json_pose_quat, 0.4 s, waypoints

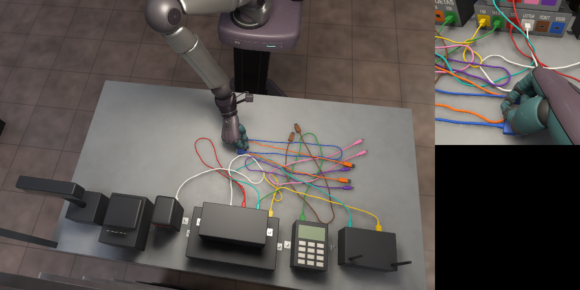R 448 47 814, 8 54 -84, 99 -15 0, 0, tips 12 47 120, 17 53 123, 7 45 62, -10 43 56, -22 42 50. Base. Camera 942 98 1950, -38 -13 -91, -17 98 -7
{"arm": {"position": [0.448, 0.047, 0.814], "rotation": [0.186, -0.727, -0.625, -0.215], "gripper": 0.000, "thumb": [0.012, 0.047, 0.120], "index": [0.017, 0.053, 0.123], "middle": [0.007, 0.045, 0.062], "ring": [-0.010, 0.043, 0.056], "little": [-0.022, 0.042, 0.050]}, "base": [0.000, 0.000, 0.000]}

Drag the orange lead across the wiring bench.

{"arm": {"position": [0.426, -0.038, 0.813], "rotation": [0.185, -0.730, -0.622, -0.215], "thumb": [0.018, 0.068, 0.109], "index": [0.022, 0.028, 0.110], "little": [-0.022, 0.043, 0.050]}, "base": [0.000, 0.001, 0.000]}
